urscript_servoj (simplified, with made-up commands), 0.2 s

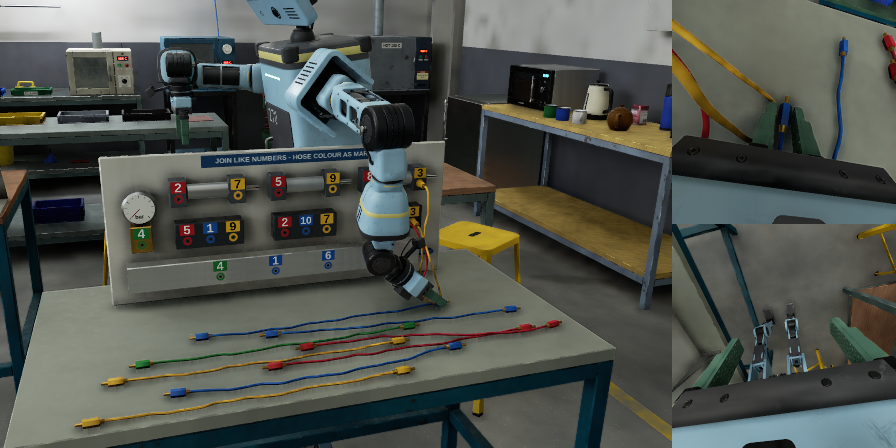R joints 97 35 -79 121 -85 100 -94, 346 -121 326, 0 0 -100, 0 -100 0, 110. L joints -45 91 -40 104 -101 51 17, -167 542 15, -78 1 -63, 1 100 -1, 20. Torso joints 517. Base. Camera 574 1837 671, -33 -90 -30, -94 34 1
right: servoj([1.6877, 0.6127, -1.3732, 2.1043, -1.4830, 1.7399, -1.6447])
right: rq_move(0)
left: servoj([-0.7801, 1.5805, -0.6963, 1.8127, -1.7689, 0.8815, 0.2975])
left: rq_move(209)
set_torso([0.517])
set_base([0.000, 0.000, 0.0000])

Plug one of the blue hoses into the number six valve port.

right: servoj([1.6889, 0.6077, -1.3738, 2.1030, -1.4827, 1.7408, -1.6410])
left: servoj([-0.7819, 1.5828, -0.6984, 1.8087, -1.7812, 0.8665, 0.3021])
left: rq_move(255)
set_base([0.000, 0.000, 0.0001])
